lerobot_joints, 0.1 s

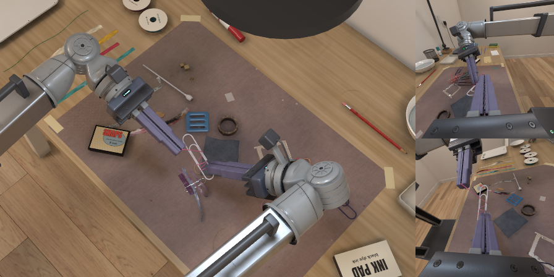R joints 6 153 178 54 -109 100, 718 -54 100, -25 79 -56, 94 6 -34, 1. L joints 6 102 115 72 -92 89, 678 7 160, 6 -95 -31, -100 -6 0, 1. Torso joints 494. Camera 405 -339 1046, 33 32 -89, 71 -71 1
{"right_j1.pos": 5.6, "right_j2.pos": 152.8, "right_j3.pos": 178.1, "right_j4.pos": 53.6, "right_j5.pos": -109.2, "right_j6.pos": 100.4, "right_grip.pos": 1, "left_j1.pos": 5.8, "left_j2.pos": 101.5, "left_j3.pos": 114.5, "left_j4.pos": 72.2, "left_j5.pos": -92.1, "left_j6.pos": 89.4, "left_grip.pos": 2, "t1.pos": 494.3}

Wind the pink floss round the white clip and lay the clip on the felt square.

{"right_j1.pos": 5.6, "right_j2.pos": 152.9, "right_j3.pos": 178.1, "right_j4.pos": 53.6, "right_j5.pos": -109.2, "right_j6.pos": 100.4, "right_grip.pos": 0, "left_j1.pos": 6.2, "left_j2.pos": 85.1, "left_j3.pos": 97.9, "left_j4.pos": 65.3, "left_j5.pos": -89.7, "left_j6.pos": 90.5, "left_grip.pos": 6, "t1.pos": 494.3}
